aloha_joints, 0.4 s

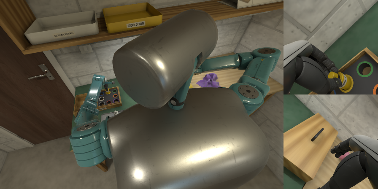R joints 98 65 -107 134 -137 69 -99, 429 -240 1004, 0 0 -100, 100 0 0, 96, tips 15 -12 123, 21 106 124, 4 106 125. L joints 54 19 -38 55 24 -54 22, 671 243 879, 5 1 -100, -100 -1 -5, 9, tips 16 -32 124, 21 -57 125, 4 -56 124. Torso joints 360. Base. Camera -124 124 1609, 65 -14 -75, -27 -96 -6
[0.939, 0.328, -0.668, 0.967, 0.427, -0.943, 0.390, 0.10, 0.016, -0.032, 0.124, 0.021, -0.057, 0.125, 0.004, -0.056, 0.124, 1.707, 1.126, -1.871, 2.338, -2.388, 1.206, -1.728, 1.00, 0.015, -0.012, 0.123, 0.021, 0.106, 0.124, 0.004, 0.106, 0.125, 0.360, 0.000, 0.000, 0.000]

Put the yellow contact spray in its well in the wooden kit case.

[0.939, 0.328, -0.668, 0.964, 0.428, -0.941, 0.389, 0.15, 0.016, -0.029, 0.124, 0.022, -0.060, 0.126, 0.004, -0.059, 0.125, 1.708, 1.126, -1.871, 2.339, -2.388, 1.207, -1.728, 1.00, 0.015, -0.012, 0.123, 0.021, 0.106, 0.124, 0.004, 0.106, 0.125, 0.360, 0.000, 0.000, 0.000]
